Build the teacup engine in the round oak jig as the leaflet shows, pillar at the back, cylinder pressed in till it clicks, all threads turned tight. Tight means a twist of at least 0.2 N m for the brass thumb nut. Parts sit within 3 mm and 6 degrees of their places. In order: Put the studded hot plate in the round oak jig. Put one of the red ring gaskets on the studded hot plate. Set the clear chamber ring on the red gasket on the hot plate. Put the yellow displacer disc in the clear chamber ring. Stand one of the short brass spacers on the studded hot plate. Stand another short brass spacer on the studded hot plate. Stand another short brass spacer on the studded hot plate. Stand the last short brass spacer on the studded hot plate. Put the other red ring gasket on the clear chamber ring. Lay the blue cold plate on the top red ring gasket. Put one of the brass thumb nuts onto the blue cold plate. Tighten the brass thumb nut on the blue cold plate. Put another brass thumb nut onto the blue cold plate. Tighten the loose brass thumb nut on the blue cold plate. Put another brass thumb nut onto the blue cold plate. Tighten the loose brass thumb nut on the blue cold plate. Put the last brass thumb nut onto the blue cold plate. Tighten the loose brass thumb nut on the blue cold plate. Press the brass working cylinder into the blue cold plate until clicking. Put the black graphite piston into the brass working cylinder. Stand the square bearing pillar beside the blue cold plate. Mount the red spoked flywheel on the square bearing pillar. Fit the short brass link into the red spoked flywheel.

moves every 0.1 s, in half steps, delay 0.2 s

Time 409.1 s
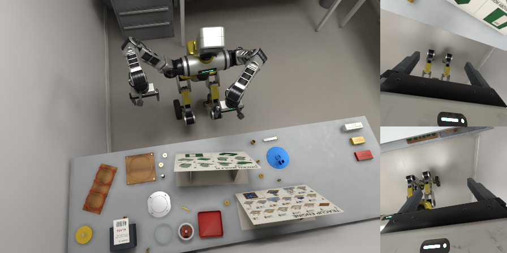C569 R446762387500600500402500479110e427733451 L553773374500600500402500479110e588734435

hold
R500496500 L500496500
R500484500e500484500 L500484500e500484500
R500470500e500468500 L500470500e500468500
R500458500e500460500 L500458500e500460500
R500450500e504456498 L500450500e496460499
R500450500e504456498 L500450500e496460499
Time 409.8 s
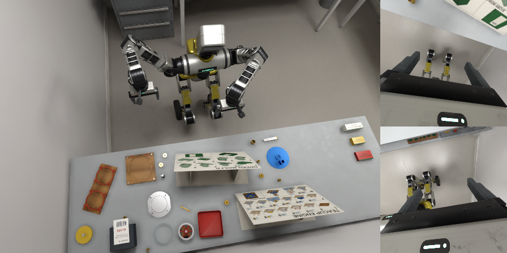C569 R446754387500600500402500479110e427727451 L553766374500600500402500479110e588728435

R500458500e500460500 L500458500e500460500
R500462500e499460502 L500462500e500460500
R500464500e499460502 L500464500e500460500
R500462500e500460500 L500462500e500460500
R500460500e498460499 L500460500e500460500
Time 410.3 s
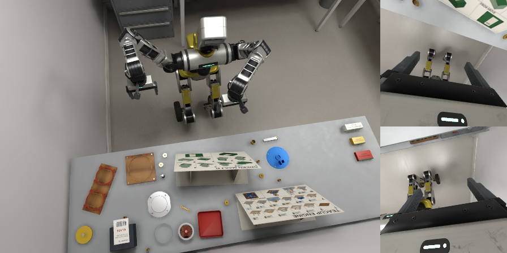C569 R446742387500600500402500479110e428716451 L553754374500600500402500479110e588717435

R500460500e498460499 L500460500e500460500
R500464500e497460500 L500462500e503460500
R500472500e495462504 L500472500e504458501
R500484500e496478502 L500486500e504474501
R500496500
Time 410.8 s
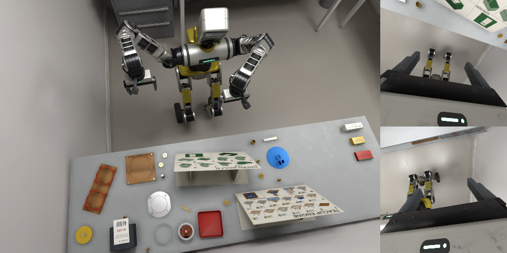C569 R446733387500600500402500479110e427705451 L553745374500600500402500479110e588706435

hold
hold
hold
R514516505500488500494e485512496
R528534509500474500500e472526491
R540550513500462500500e470528493
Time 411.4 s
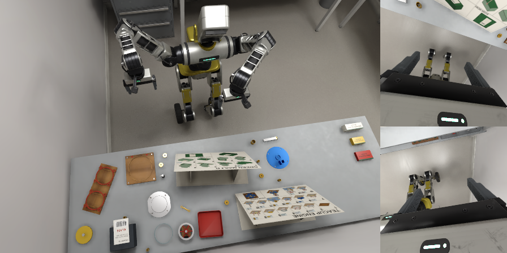C569 R448734387500600500403500475105e425705450 L553744374500600500402500479110e589705435

R550560517500454500500
R561570522500444500500
R568580523501438498500
R571584522501436498500
R571584522500434500500
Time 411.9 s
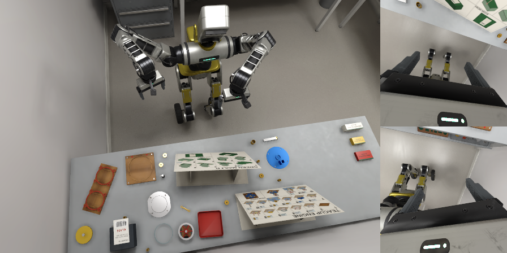C569 R462752392499600500425499434104e419712447 L553744374500600500402500479110e589705435

R569584524500434497500
R569582524501438498500
R563574519501444498500
R557566517501448498500
R548556516498456499500
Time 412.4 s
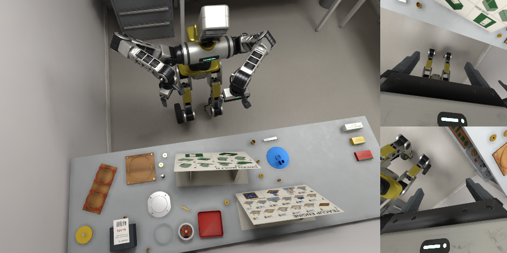C569 R479772398499600500470500404104e421714437 L553744374500600500402500479110e589705435

R539548514498464499500
R530538510501472498500
R522526507501480498500
R512514504500490500500
R504504501500496500500
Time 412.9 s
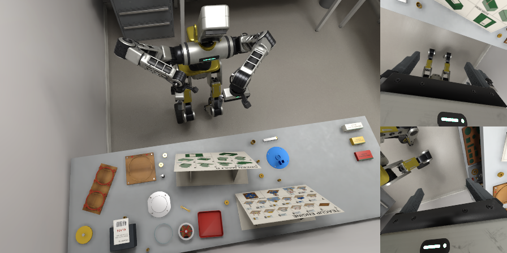C569 R490786402500600500506500400104e427712429 L553744374500600500402500479110e589705435

hold
hold
hold
B500500495
B500500487
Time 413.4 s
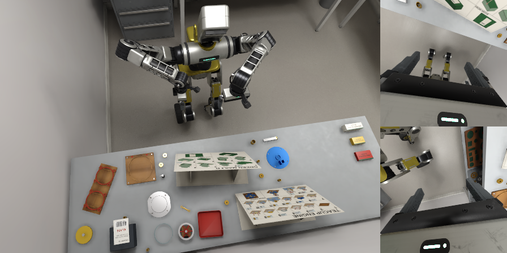C569 R491787402500600500509500400104e427712428 L553744374500600500402500479110e589705435

B500500478
B500500469
R499500502 L498500499 B500500460
B500500452
L497500500 B500500445
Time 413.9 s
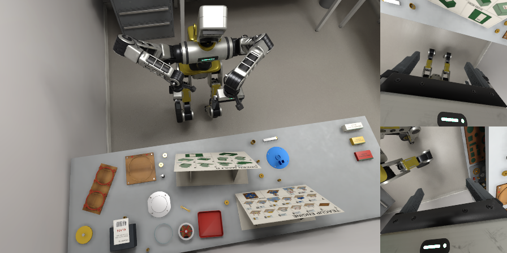C569 R482787406500600500498500400104e422712438 L540744371500600500400500490110e584705429

B500500439
B500500433
R497500500 B500500428
B500500425
B500500422
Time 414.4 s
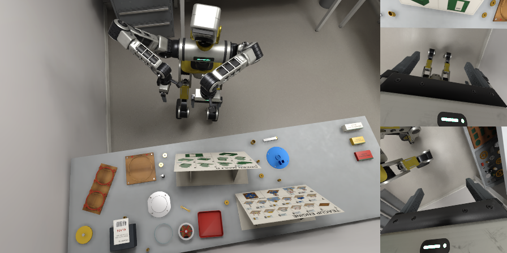C569 R464787419500600500473500404104e414712464 L512744371500600500401500515110e569705417

B500500420
L499500502 B500500420
R500500500500502500500 B500500421
L500500500 B500500423
R502500501500500500500 B500500425
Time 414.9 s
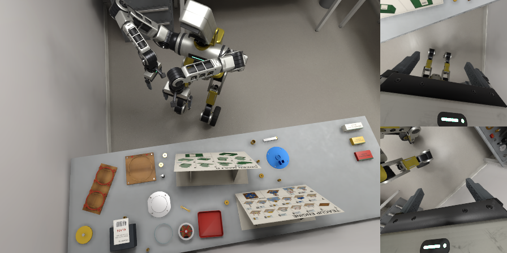C569 R449787438500600500447500415104e414712498 L481744379500600500409500542110e546705407

B500500429
B500500434
B500500440
R500500497 B500500446
B500500453
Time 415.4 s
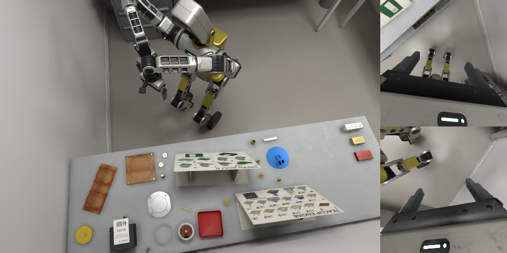C569 R439787462500600500425500434104e421712527 L454744396500600500425500566110e526705403

L501500498 B500500461
B500500470
B500500479
B500500488
R501500498 L501500498 B502500496
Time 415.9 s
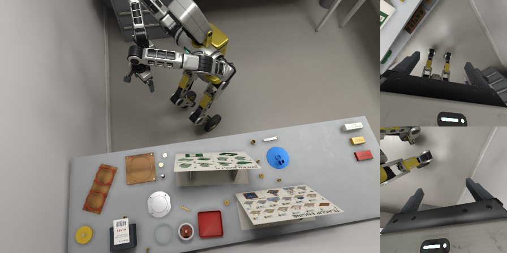C569 R437787472500600500418500443104e428712540 L444744405500600500433500574110e515705404

B508500500
B518500501
B530500500
B540500500
B549500500
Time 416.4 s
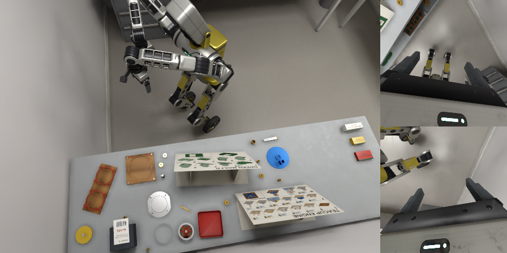C569 R432787467500600500418500443104e423712536 L439744400500600500433500575110e509705399

B555500500
R498500499 B560500500
B564500500
B565500500
B565500500
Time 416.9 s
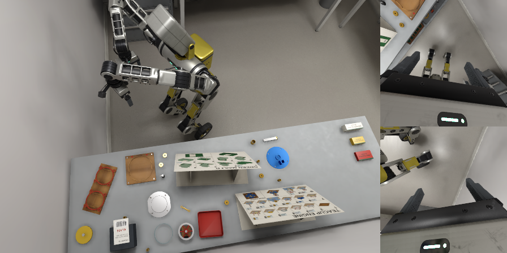C569 R409787446500600500418500443104e400712515 L416744379500600500433500574110e486705378

B562500500
B558500500
B552500500
B545500500
B536500501
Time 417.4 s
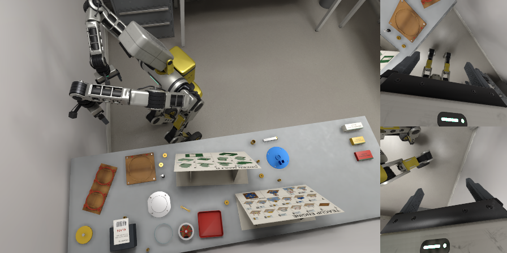C569 R382787422500600500418500443104e376712493 L389745355500600500433500574110e461705356

B526500501
B515500500
B505500500
B500500505
B499500513
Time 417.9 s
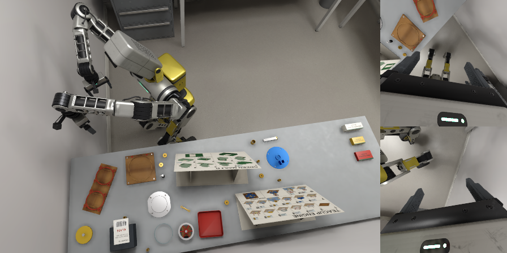C569 R375787416500600500418500443104e366712484 L382744348500600500433500574110e452705348

B500500522
L501500498 B501500530
R501500498500498500500 L501500498 B501500537
L501500498 B500500544
B500500551
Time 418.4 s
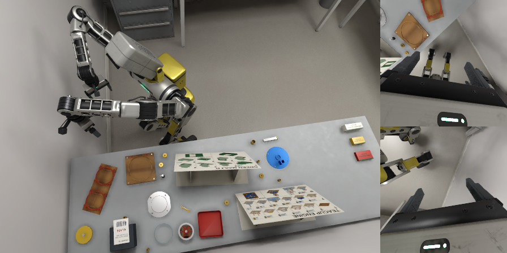C569 R377787406500600500425500434104e361712475 L391744340500600500425500567110e460705347

B500500557
B500500562
B500500567
B500500572
L501500498 B500500576
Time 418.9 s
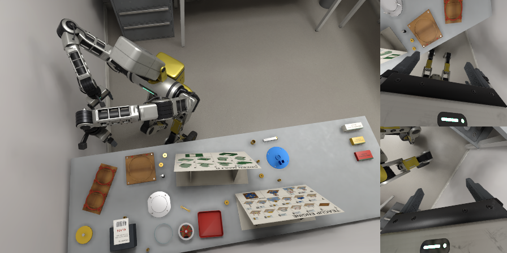C569 R384787387500600500442500418104e353712452 L413744326500600500412500547110e478705349

R501500498 B500500578
B500500580
B500500581
B500500582
B500500581
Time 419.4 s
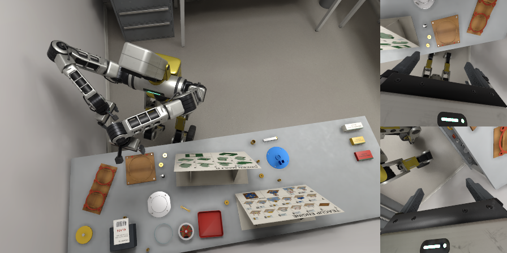C569 R398787367500600500467500406104e351712418 L443744316500600500402500522110e501705357

B500500580
B500500578
B500500575
B500500571
B500500566
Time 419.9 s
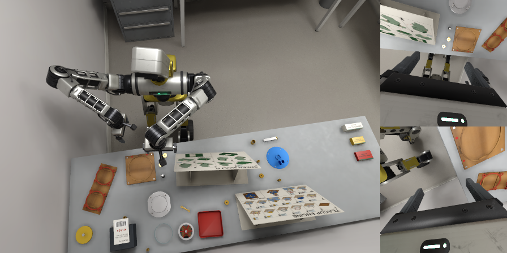C569 R419787351500600500497500400104e359712385 L477744315500600500400500491110e520705371

B500500561
B500500556
B500500550
R497500500 B500500542
L497500500 B500500535
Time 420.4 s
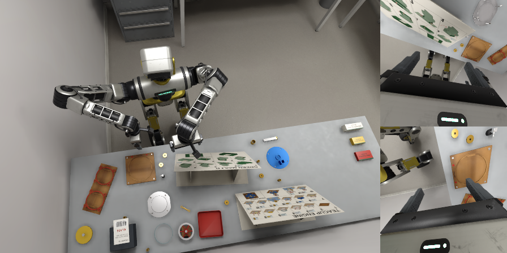C569 R439787342500600500521500402104e371712362 L504744322500600500405500467110e531705386

B500500527
B500500520
B500500511
L498500499
hold
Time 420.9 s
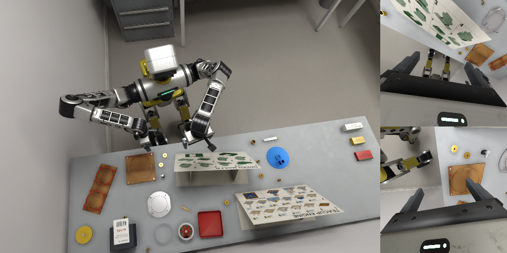C569 R446787341500600500529500404104e378712354 L512744326500600500408500460110e535705393

hold
hold
R490500497505512496500
R478500493512526491500
R469502492520538483500
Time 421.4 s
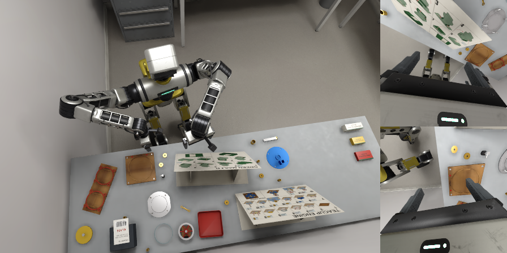C569 R445787341501600501525501403104e376713354 L512744326500600500408500460110e534705392

R466504489527546477500
R468504493529550474500
R474506495531548471500
R484506498531542471500
R490508500532536474500
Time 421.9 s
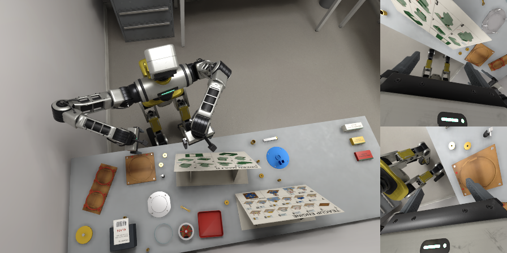C569 R436788339528594520486525404104e356736359 L511744326500600500408500460110e534705392

R498508503531530475500
R505508504532526474500e498666499
R509508504533524475500e512646507
R517510508537522473500e514608518
R527510510544520471500
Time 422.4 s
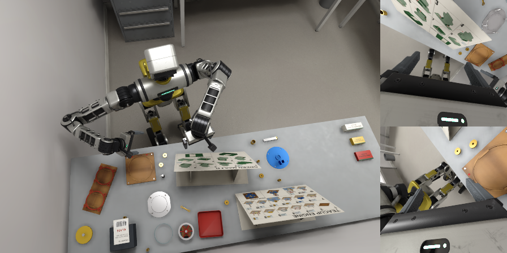C569 R437790339560571536471561426104e351777360 L511744326500600500408500460110e534705392

R536508512547514473500
R544506515545506476500
R550504517545498483500
R552502521542490491500
R551502523533482502500
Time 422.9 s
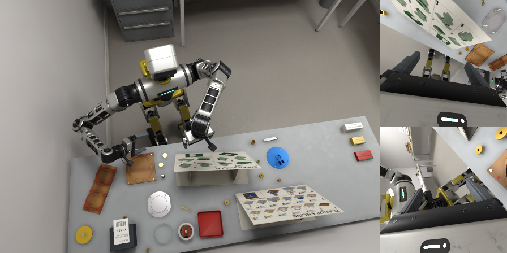C569 R448792344574537555483591462104e355790361 L511744326500600500408500460110e534705392

R549500524528478513500
R540500520517476525500
R529500511504474535500
R514498495491478546500
R501494481479484552500
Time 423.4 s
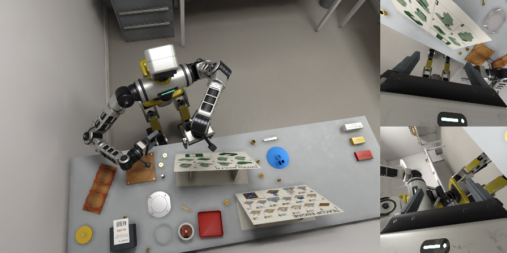C569 R458792348555537574473593474104e372797345 L511744326500600500408500460110e534705392

R488486466469492552500e547446440
R479478455463500550500e528420449
R473468445458506546500e514400458
R470458440453512543500e504394471
R466446438451520539500e500392483
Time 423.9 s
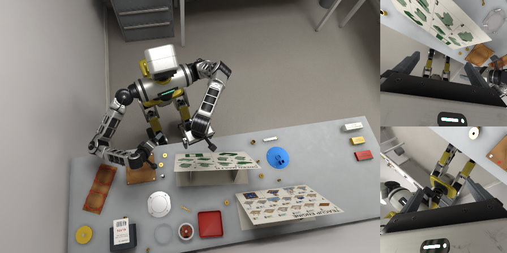C569 R455787338524577560436559450104e383779329 L511744326500600500408500460110e534705392

R465436437451524533500e496392495 Le500500500
R464430441453526527500e488388509
R465426447453528523500e485390521
R469432457458526516500e485408526
R475444469467520511500e488430526
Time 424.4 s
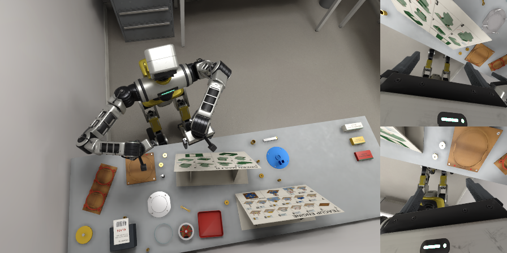C569 R445770322505599516413512452104e381749329 L511745326500600500408500460110e534705392

R486464482481512506500e492458517
R495486494
hold
R500502500500500500500
hold
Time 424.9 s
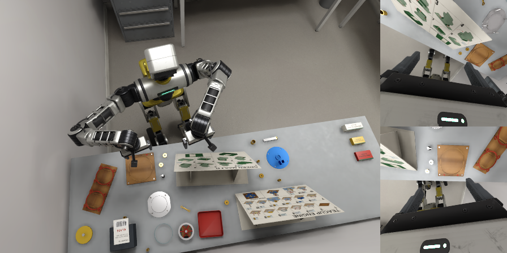C569 R442762317500600500408500460104e379739333 L511745326500600500408500460110e534705392

R505510486e502496501
R512526467500504500500e507490500
R519540447500506500500e512490497
R524554428500508500500e522500487
R528562416500510500500e534512478
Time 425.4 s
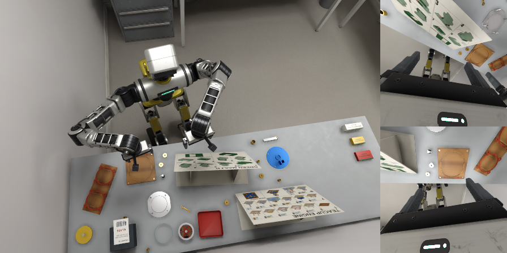C569 R444767311500600500407500463104e381738333 L511744326500600500408500460110e534705392

R528568411500510500500e539520474
R530570410498510499500
R531570408497510500500
R531570408497510500500
R532570409498510499500
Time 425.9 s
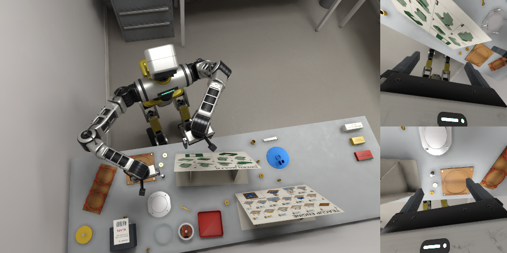C569 R452785287500600501404500472104e393743325 L511744326500600500408500460110e534705393

R531570411498510499500
R529570414498510499500
R523570432497510500500
R515570456499508502500
R508560479500506500500
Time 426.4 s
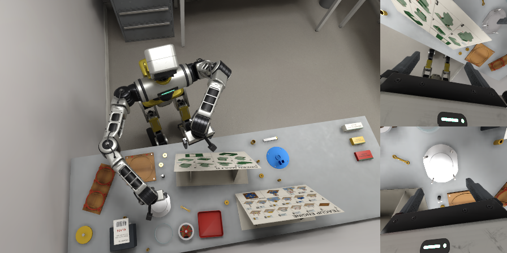C569 R459804264500600500402500481104e414753320 L511745326500600500408500460110e534705393

R503548492
R501528498
hold
hold
R500500500
